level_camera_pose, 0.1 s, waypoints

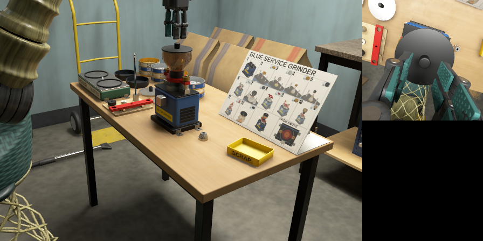R -14 246 1312, -1 100 -1, 57 0 -82, 42. Base. Camera 611, 1 41 91, 100 -2 0
R496562578499600499557500418042 B500500500

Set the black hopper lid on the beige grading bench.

R498568579499600500557500418042
